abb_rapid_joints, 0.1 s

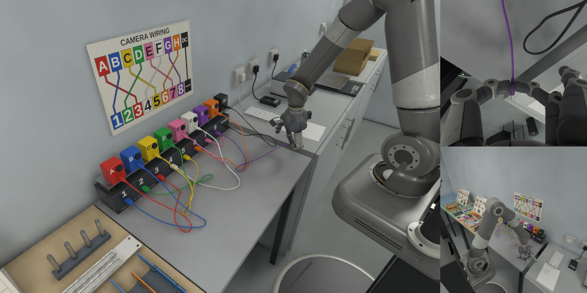R joints 6 20 -1 131 -28 33 34, 456 -98 911, 1 -17 -98, 84 -53 10, 3, tips 0 -16 158, 30 98 175, 0 10 160, -30 98 175. Torso joints 773. Base. Camera 1 726 1558, 59 -54 -60, -67 -75 1
MoveAbsJ [6.0,20.4,-1.5,130.6,-28.2,33.1,34.2], vmax, fine, tool0;
g_MoveTo 3.0;
Set_thumb [0.0,-16.1,157.9];
Set_index [30.3,98.1,175.0];
Set_middle [0.0,10.2,160.5];
Set_ring [-30.3,98.4,174.8];
Set_torso [773.5];
Set_base [0.0,0.0,0.0];

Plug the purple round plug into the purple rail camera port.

MoveAbsJ [6.0,20.4,-1.5,130.5,-28.2,33.2,34.1], vmax, fine, tool0;
g_MoveTo 0.0;
Set_thumb [0.0,-11.8,155.5];
Set_index [30.3,95.0,176.4];
Set_middle [0.0,2.7,156.2];
Set_ring [-30.3,95.3,175.9];
Set_base [0.1,0.0,0.0];
